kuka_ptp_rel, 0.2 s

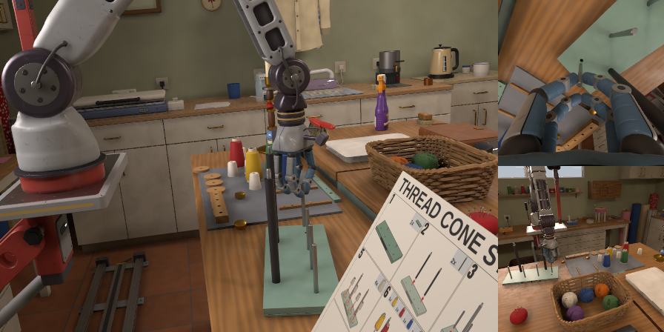R joints -2 40 118 0 22 142, 699 21 119, 1 0 -100, -76 -65 0, 3, tips 18 -11 146, 18 9 146, -18 6 146, -18 -6 145. Torso joints 523. Base. Camera 486 -947 458, 11 96 -27, 99 -14 -8

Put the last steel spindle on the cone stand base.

PTP_REL {A1 0.57, A2 0.87, A3 -0.58, A4 0.00, A5 -0.30, A6 -0.57}
GRIP(0.0)
